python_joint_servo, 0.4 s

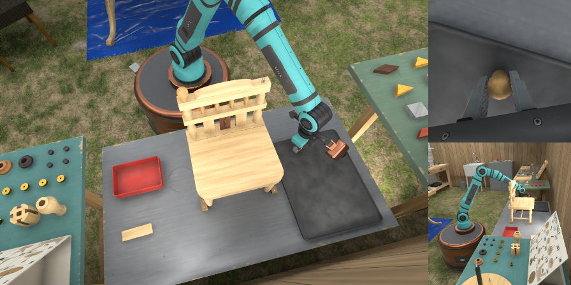R joints 39 26 100 0 54 -2, 665 -488 26, 0 0 -100, 60 80 0, 30. Base. Camera 460 -1000 970, -13 45 -88, 98 18 -6
arm.servo_j([0.679, 0.452, 1.737, -0.001, 0.948, -0.040])
arm.gripper.move(0.030)
base.move(0.000, 0.000, 0.000)

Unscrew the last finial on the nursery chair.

arm.servo_j([0.679, 0.442, 1.728, -0.001, 0.968, -0.041])
arm.gripper.move(0.046)
